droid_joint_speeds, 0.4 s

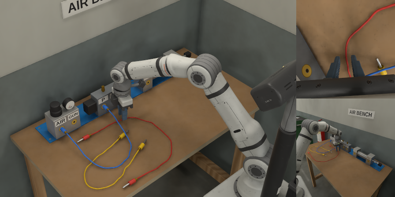R joints -19 35 83 0 62 -58, 635 197 27, 1 0 -100, -97 23 0, 26. Torso joints 336. Base. Camera -517 1037 1314, 58 -50 -64, -64 -77 1

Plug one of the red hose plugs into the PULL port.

[0.00, 0.03, 0.03, 0.00, -0.06, 0.00, 0.76, 0.000, 0.000, 0.000, 0.000]
